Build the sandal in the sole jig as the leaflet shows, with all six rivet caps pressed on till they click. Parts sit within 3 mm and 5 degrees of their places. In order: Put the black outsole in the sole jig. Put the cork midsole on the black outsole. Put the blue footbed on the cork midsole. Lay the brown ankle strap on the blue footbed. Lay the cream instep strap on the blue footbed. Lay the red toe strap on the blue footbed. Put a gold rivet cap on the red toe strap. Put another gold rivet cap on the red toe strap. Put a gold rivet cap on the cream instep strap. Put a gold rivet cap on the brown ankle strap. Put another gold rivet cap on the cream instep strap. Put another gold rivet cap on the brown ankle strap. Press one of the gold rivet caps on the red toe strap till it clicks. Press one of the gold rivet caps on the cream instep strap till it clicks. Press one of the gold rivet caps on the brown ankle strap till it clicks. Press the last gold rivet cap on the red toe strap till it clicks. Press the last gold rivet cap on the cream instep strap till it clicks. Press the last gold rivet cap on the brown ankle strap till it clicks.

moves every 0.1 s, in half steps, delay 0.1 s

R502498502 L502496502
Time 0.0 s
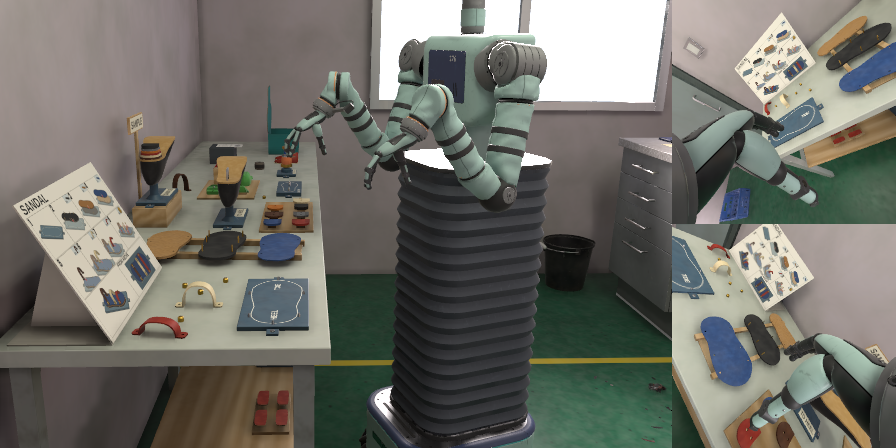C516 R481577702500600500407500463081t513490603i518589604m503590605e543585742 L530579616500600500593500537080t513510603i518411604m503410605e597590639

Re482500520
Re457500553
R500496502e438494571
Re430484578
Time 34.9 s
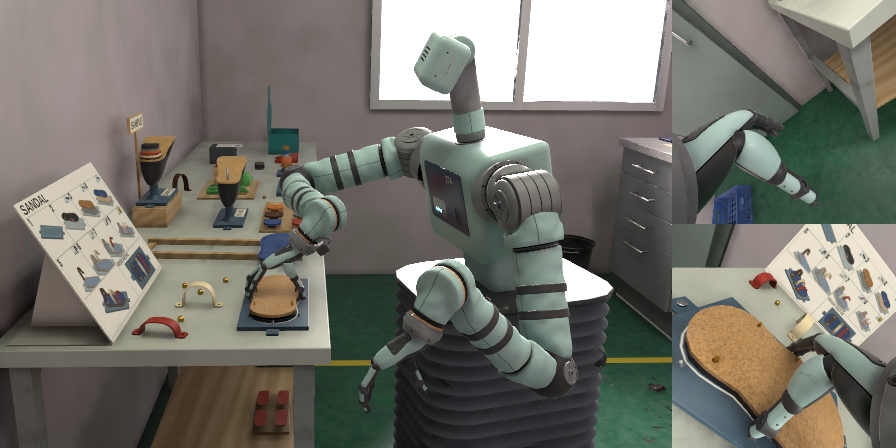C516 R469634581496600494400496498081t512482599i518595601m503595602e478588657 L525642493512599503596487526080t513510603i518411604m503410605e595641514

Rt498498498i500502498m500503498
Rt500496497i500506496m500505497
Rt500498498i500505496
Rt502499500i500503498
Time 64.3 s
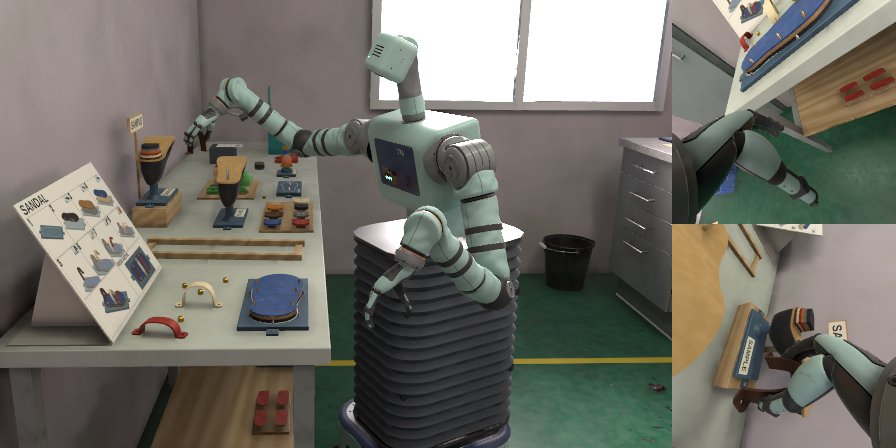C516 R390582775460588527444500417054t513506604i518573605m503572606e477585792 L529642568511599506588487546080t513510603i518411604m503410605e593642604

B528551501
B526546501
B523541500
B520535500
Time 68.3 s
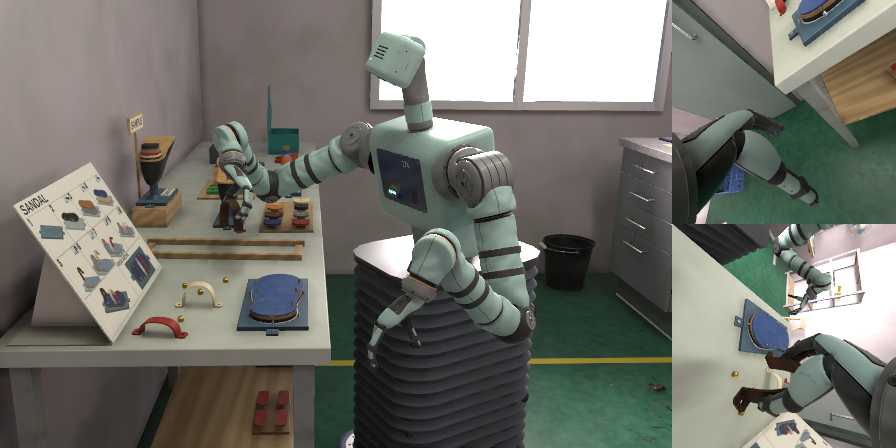C516 R444603622469587461578499437054t513506604i518573605m503572606e454604711 L529642532512599506588487546080t513510603i518411604m503410605e593642568

R546514405498464500500e492510402
R546514405498464500500e498506402
R544514405500466500500e504502400
R544514407500466502500
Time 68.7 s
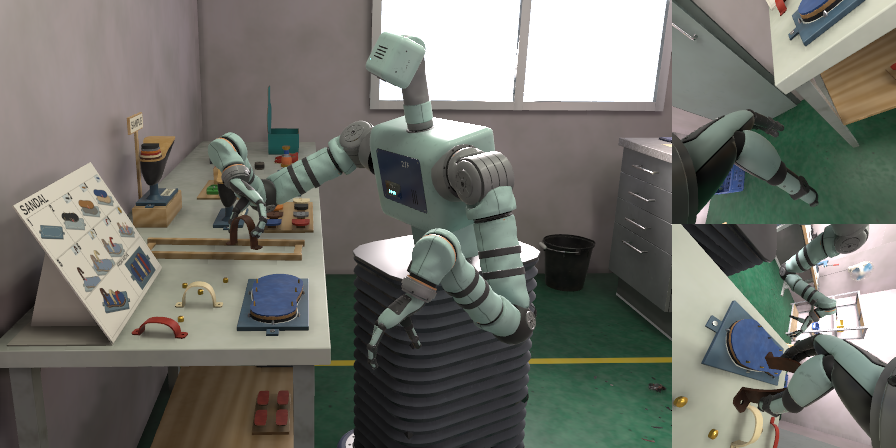C516 R453607600481587454592499460054t513506604i518573605m503572606e453605690 L529642532511599506588487546080t513510603i518411604m503410605e593642568

R546514407498466502500
R546512405498464500500
R544512405498464500500
R542514407498466500500
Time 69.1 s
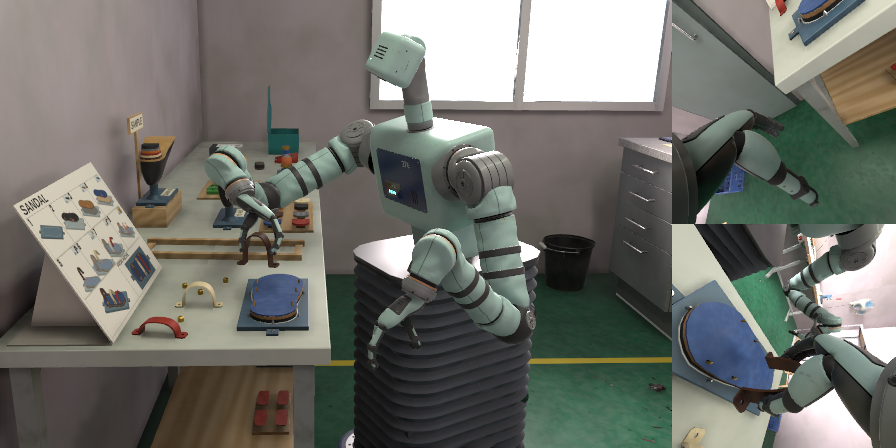C516 R462610581493587451599499483054t513506604i518573605m503572606e456602668 L529642532511599506588487546080t513510603i518411604m503410605e593642568

R540518415498470500500
R534522429498474502500
R523528455498484502500
R512530482498494502500
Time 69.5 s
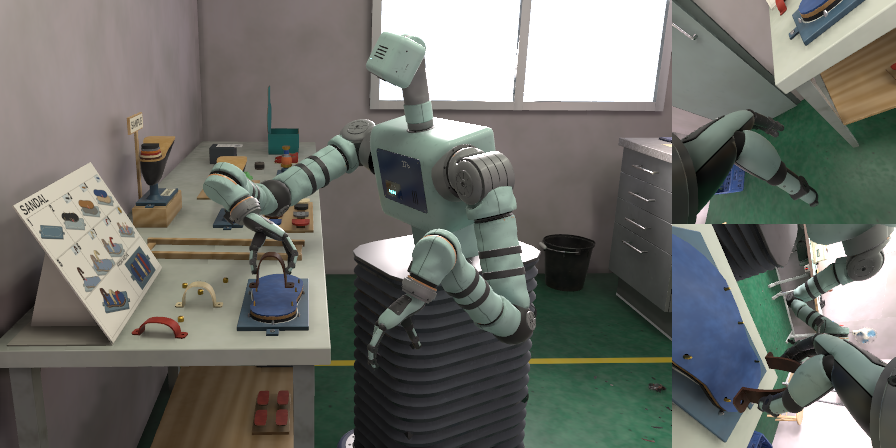C516 R470617565503587450600499503054t513506604i518573605m503572606e464597651 L529642532511599506588487546080t513510603i518411604m503410605e593641568

R502520498
R500504502
hold
hold
hold
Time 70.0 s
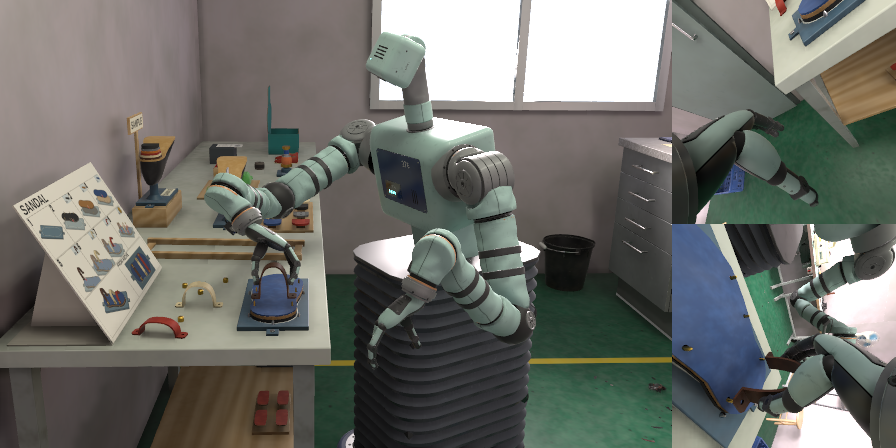C516 R470619565502586449600499503054t513506604i518573605m503572606e465598651 L529642532511599506588487546080t513510603i518411604m503410605e593642568

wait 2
R498498506
hold
R500496506
R502496504
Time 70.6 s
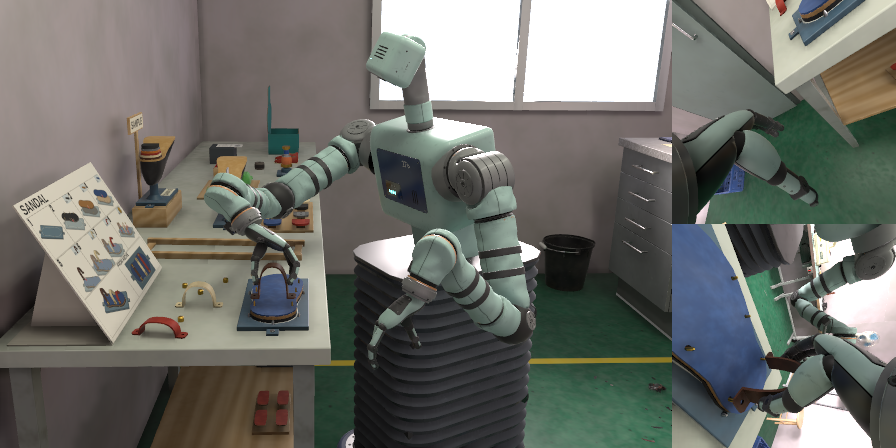C516 R469619565502586449600499503054t513506604i518573605m503572606e465598651 L529642532511599506588487546080t513510603i518411604m503410605e593642568

hold
hold
R502504502500498498500
R502512500
R500514500
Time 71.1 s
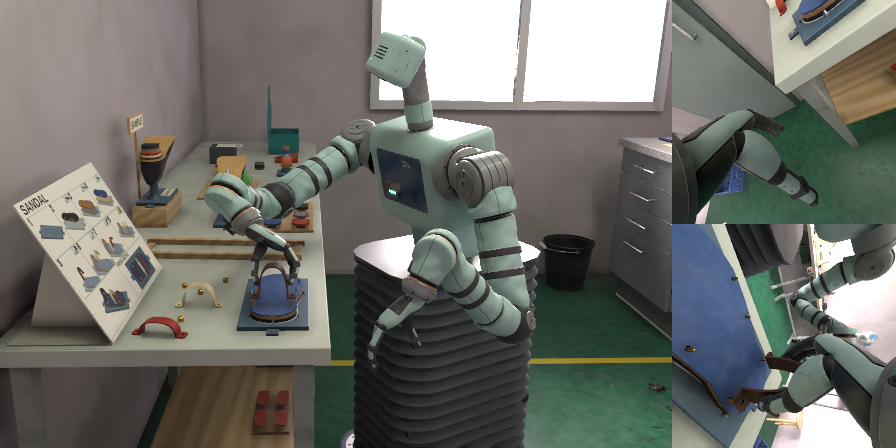C516 R470620565503586450600498504054t513506604i518573605m503572606e465598651 L529642532511599506588487546080t513510603i518411604m503410605e593642568

R500514502
R500510504
Rt500503500
Rt500501500i500499500m500499500
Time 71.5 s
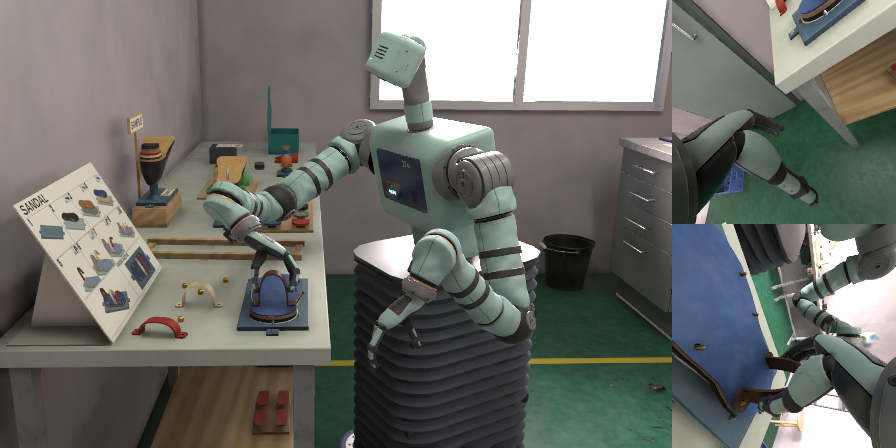C516 R469623565503586450600498504054t513506604i518573605m503572606e466600651 L529642532511599506588487546080t513510603i518411604m503410605e593642568

R502496502t500499500i500501500m500501500
Rt500499500
Rt500498500i500502500m500502500
Rt500497500i500503500m500503500
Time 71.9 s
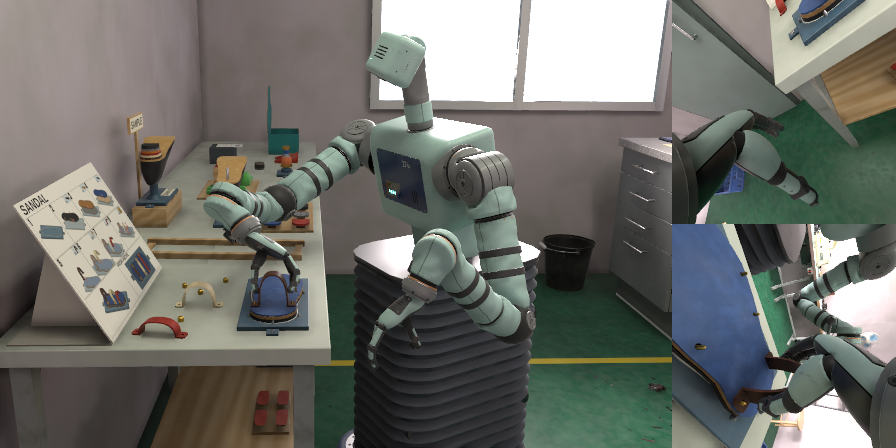C516 R470623565503586450600498504056t513505604i518574605m503573606e466600651 L529642532511599506588487546080t513510603i518411604m503410605e593642568

Rt500495500i500505500m500506500
Rt500494500i500506500m500507500
hold
hold
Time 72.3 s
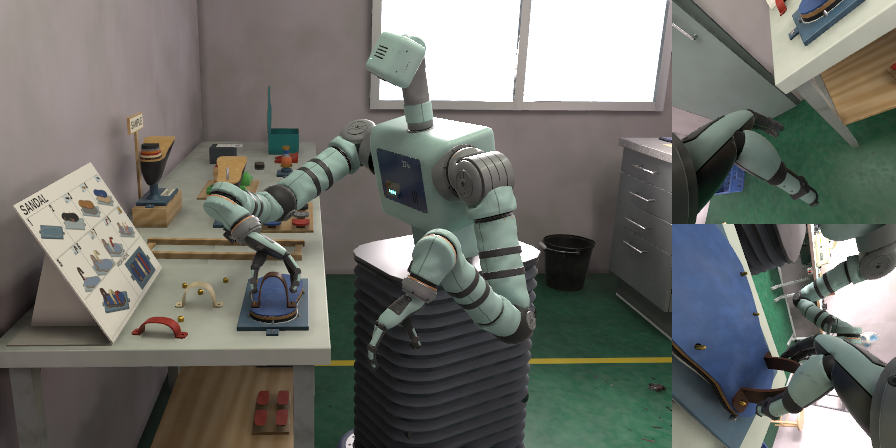C516 R470623565503586450600498504068t513499604i518580605m503579606e466600651 L529642532511599506588487546080t513510603i518411604m503410605e593642568

hold
hold
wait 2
R502476504 L488488488500504502500t500496501i500504501m500504500
R502452504 L469480473498508502500t500495501i500503501m500502500
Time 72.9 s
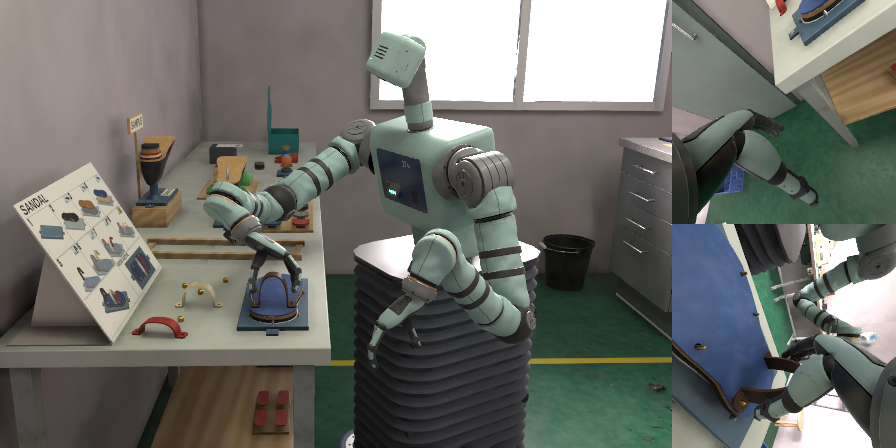C516 R470621565503586449600498504071t513497604i518581605m503581606e466599651 L528641531511599506588488545080t513510604i518412605m503411605e592641567

R500442510 L447472467498512502500t500482504i500511503m500507501e449486447
R502438522 L429466470498516504500t500496501i500502501m500501500e431484445
R507446550 L416464486498516506500t500502500m500501500e425482454
R512458578e471520557 L408466508498512504500i500497499e421484468
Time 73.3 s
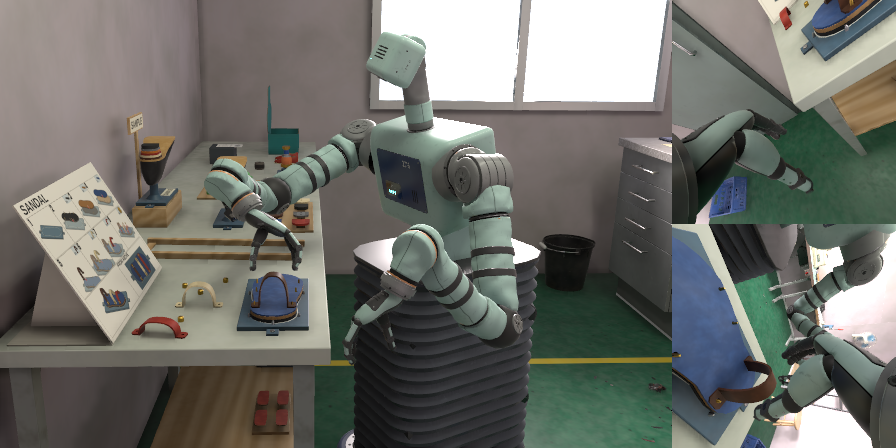C516 R470609570503586449600499503071t513497604i518581605m503581606e461596655 L513635524509599504593490535073t513502606i518417606m503415606e579637555

R516470596 L409470530498510504500i500498499e420486484
R518478606 L411474542498508504500t500502499e422490496
R518482608 L411474546498506504500e420488502
R518482606 L411476546498506504500e420484506
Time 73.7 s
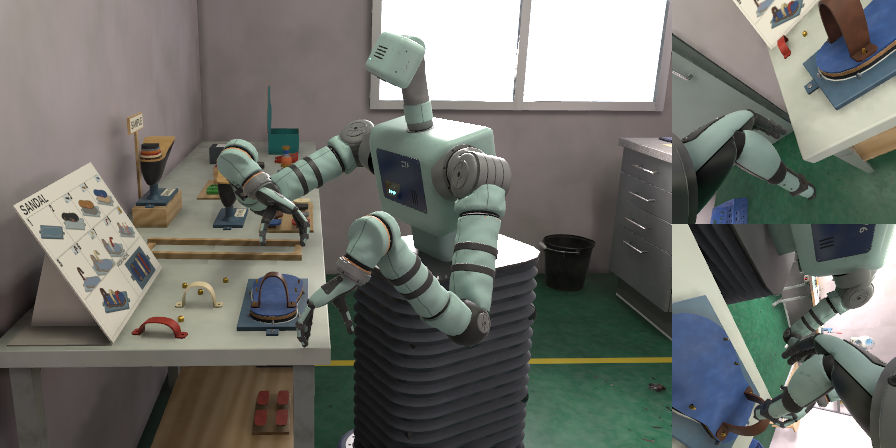C516 R474604592502586449600499503071t513497604i518581605m503581606e454602673 L492630532508600502595492530076t513505605i518419607m503415606e561634553

R518482606 L411476546500508504500t500501500e422482510
R518482606 L413476546500508504500e424478512
R518482604 L413476546500506504500e426474514
R516484598 L413476544500506502500
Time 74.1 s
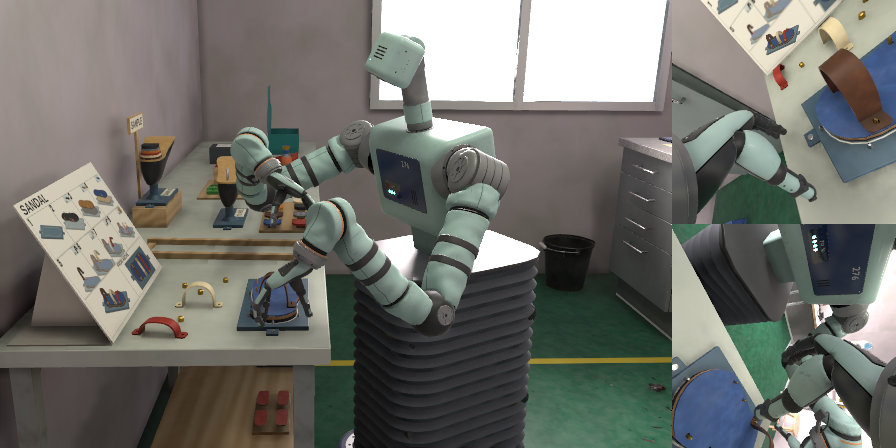C516 R478600615502586449600499503071t513497604i518581605m503581606e451603693 L472626541507600502597493524077t513506604i518419607m503415606e545630555

R514486576 L413478544498506504500
R509490550 L411478544498508504500
R505494526 L411478542500508504500
L413478542500506504500
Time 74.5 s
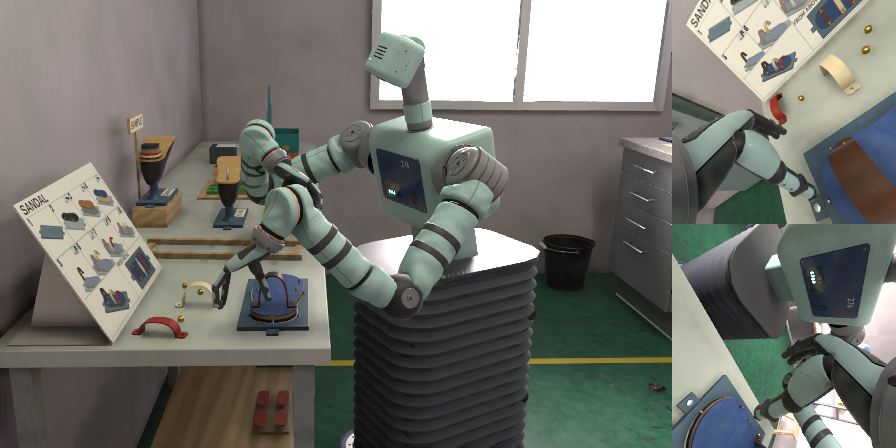C516 R479598627503586449600499503071t513497604i518581605m503581606e451601704 L452621551506600501598494519077t513506605i518419607m503415606e530621558

L413476544500506504500
L417476550500508504500
L431478563500512506500e458454509
L450482577500514508500e472460499
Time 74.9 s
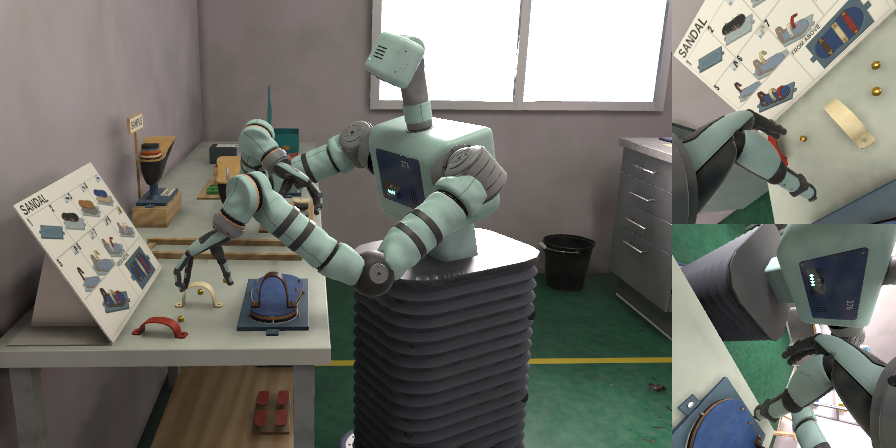C516 R479598627503586449600498504071t513497604i518581605m503581606e451601704 L432617565503600500599497511077t513506605i518419607m503415606e518610561

L474490583500514506500e484476502
L492498580500514506500e492492506
R504498500 L499512554502512504500e500504502
L503524524502506502500e506506494
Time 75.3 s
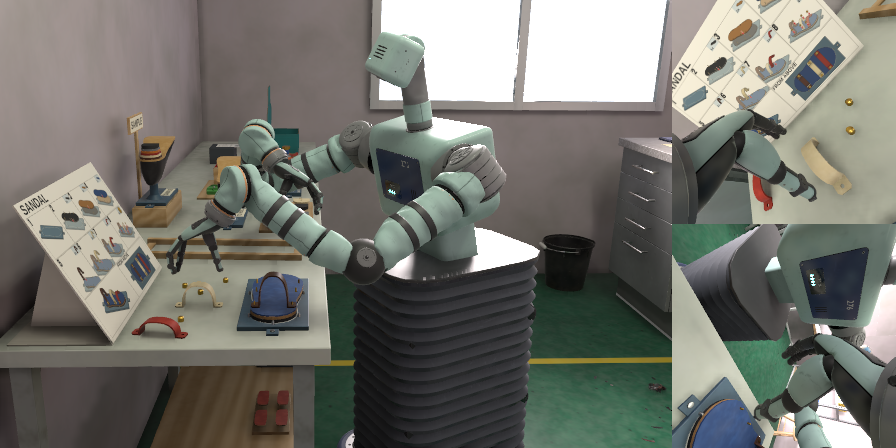C516 R479598627503586449600498504071t513497604i518581605m503581606e451601704 L429617579501600499600499503077t513506605i518418607m503415606e515607562

L504518508e506504492
hold
hold
L502496500
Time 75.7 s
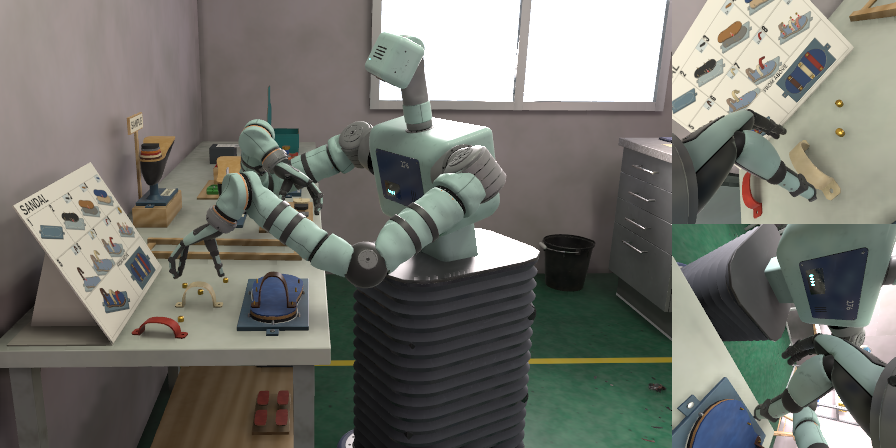C516 R479598627503586449600498504071t513497604i518581605m503581606e451601704 L429620580500600500600500502077t513506605i518418606m503415606e516608561

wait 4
R504496498 L504496498
R504498496
L504498498
hold
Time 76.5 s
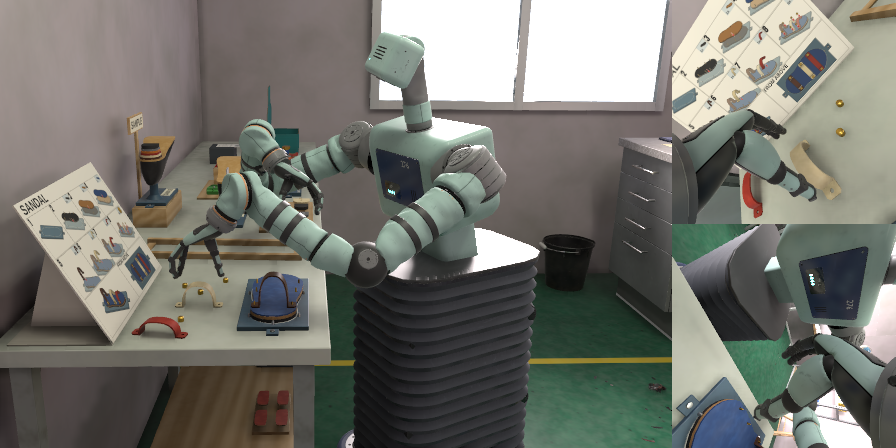C516 R480599627503586449600498504071t513497604i518581605m503581606e451601703 L429620579500600500600500502077t513506605i518418606m503415606e516608561

hold
hold
L502514500
L502530500
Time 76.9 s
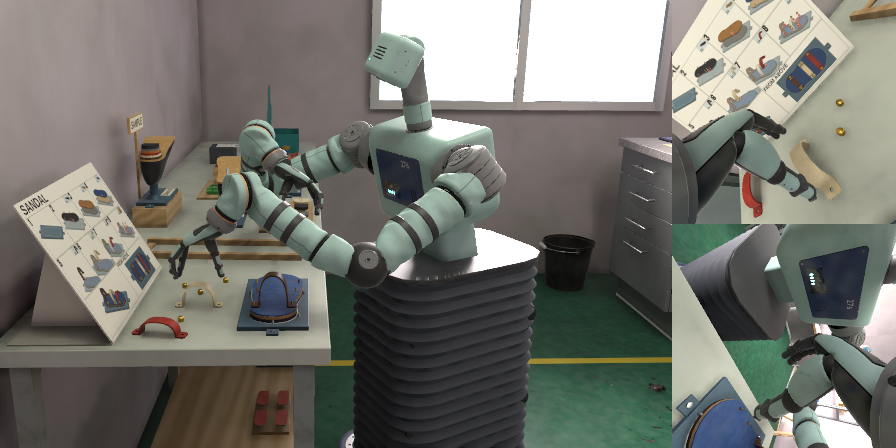C516 R480599627503586449600498504071t513497604i518581605m503581606e451601703 L429623579500600500600500502077t513506605i518417606m503415606e517609561

L502536500
R502496500 L502534500
L502528500
L502524500
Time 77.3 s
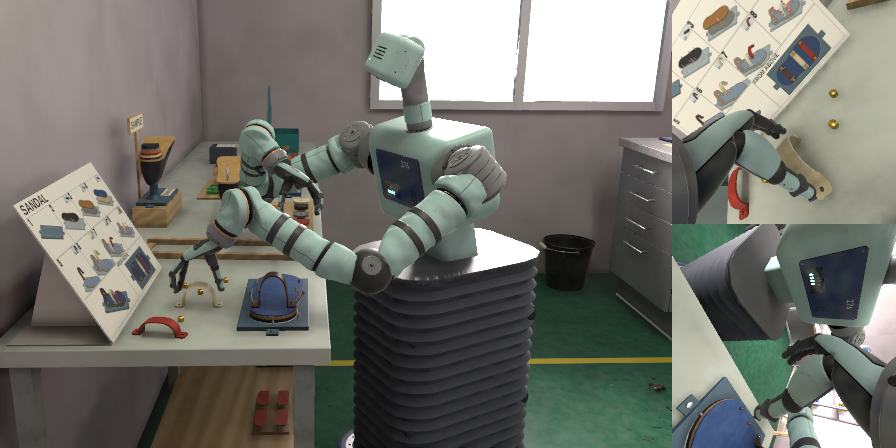C516 R480598627503586449600498504071t513497604i518581605m503581606e451601703 L429630579500600500600500502077t513506605i518417606m503415606e519612561

L502512500
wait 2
Lt500498500m500502500
Lt500495500i500500499m500504500
Li500500499m500504500
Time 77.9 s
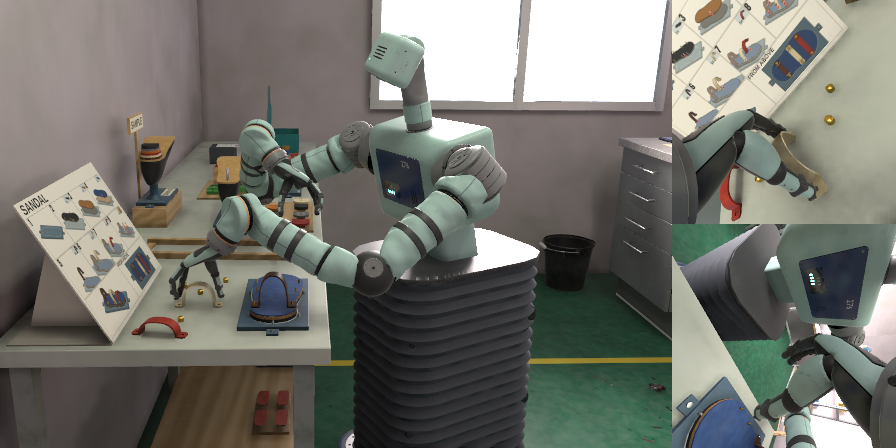C516 R480598627503586449600498504071t513497604i518581605m503581606e451601703 L429632579500600500600500502074t513504605i518418606m504417605e519613561

Lt500496500i500500499m500504500
Lt500496500i500498499m500505500
Lt500496500m500505500
Lt500496500i500492498m500505500
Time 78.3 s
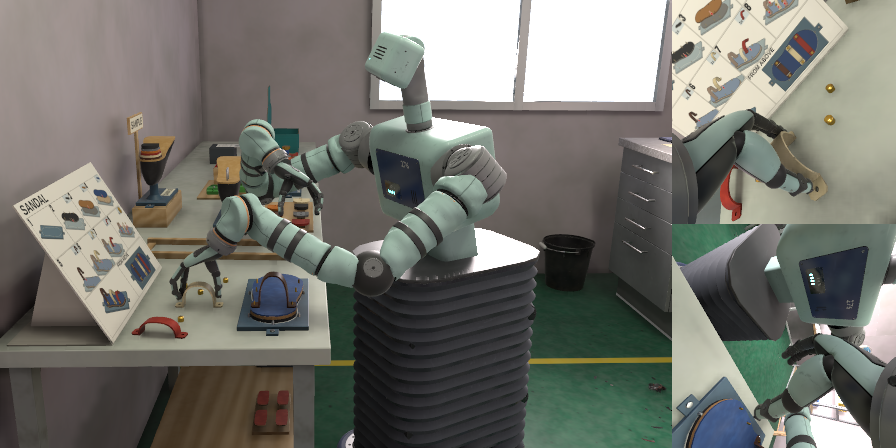C516 R480598627503586449600498504071t513497604i518581605m503581606e451601703 L429632579500600500600500502064t513499605i518421607m504422605e519613561

Lt500496500m500505500
Lt500499500i500495499m500501500
Lt500498500
Lt499497500i500502500
L504488500
